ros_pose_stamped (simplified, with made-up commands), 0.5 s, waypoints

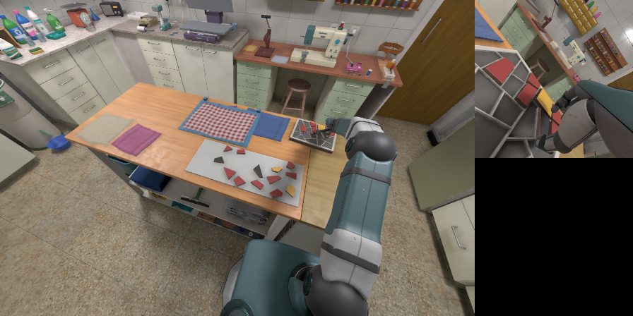R 835 -53 51, 21 -14 -97, 98 8 20, 31, tips 15 15 125, 15 78 126, 6 43 73. Base. Head 19 53. Camera 10 197 733, 57 20 -80, 33 -94 0
pose: {position: {x: 0.8348, y: -0.0527, z: 0.0506}, orientation: {x: 0.676, y: 0.725, z: 0.022, w: 0.126}}
gripper: {position: 0.0306}
thumb: {thumb_x: 0.0147, thumb_y: 0.0150, thumb_z: 0.1247}
index: {index_x: 0.0155, index_y: 0.0779, index_z: 0.1255}
middle: {middle_x: 0.0063, middle_y: 0.0433, middle_z: 0.0727}
base: {forward: 0.0000, left: 0.0000, turn_left: 0.000}
head: {pan: 0.337, tilt: 0.926}

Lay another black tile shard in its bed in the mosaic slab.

pose: {position: {x: 0.8344, y: -0.0525, z: 0.0696}, orientation: {x: 0.677, y: 0.725, z: 0.021, w: 0.125}}
gripper: {position: 0.0313}
thumb: {thumb_x: 0.0150, thumb_y: 0.0147, thumb_z: 0.1247}
index: {index_x: 0.0155, index_y: 0.0785, index_z: 0.1255}
middle: {middle_x: 0.0063, middle_y: 0.0433, middle_z: 0.0741}
base: {forward: -0.0001, left: 0.0000, turn_left: 0.000}
